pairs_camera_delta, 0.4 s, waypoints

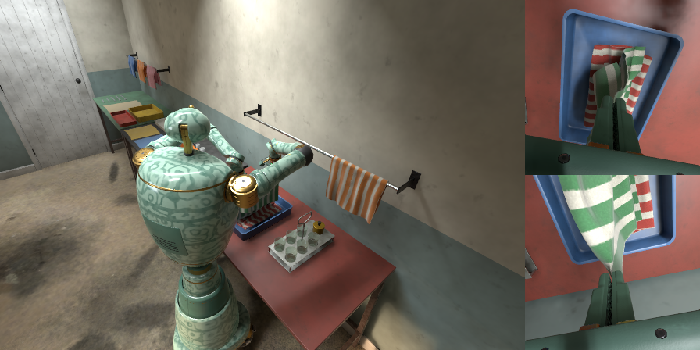R 82 15 1533, 9 79 61, -63 -43 64, 2. L -113 92 1404, 8 78 62, -63 -44 64, 2. Base. Camera 1084, 2 -84 -55

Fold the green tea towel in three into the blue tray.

R: position x=-13 y=-34 z=+0 rotation rx=+0.1 ry=+0.3 rz=+0.2 grip=+3 | L: position x=-14 y=-36 z=-1 rotation rx=-0.1 ry=+0.0 rz=+0.0 grip=-2 | base forward=+0 left=+0 turn_left=+0.1
